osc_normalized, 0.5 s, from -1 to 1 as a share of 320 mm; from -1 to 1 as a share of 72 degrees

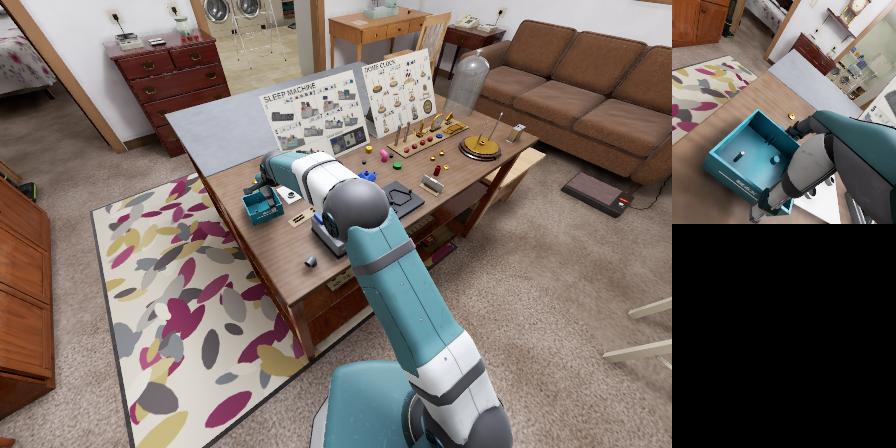R 611 486 48, -3 4 -100, 81 59 0, 96, tips 15 -12 123, 21 106 124, 4 106 126. Base. Head 7 50. Camera 17 182 653, 64 8 -76, 12 -99 0

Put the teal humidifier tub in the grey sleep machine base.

[0.000, 0.000, 0.000, 0.000, 0.000, 0.000, -0.71, 0.000, 0.020, 0.003, 0.001, -0.004, 0.001, 0.000, -0.029, -0.002, 0.000, 0.000, 0.000, 0.000, 0.000]
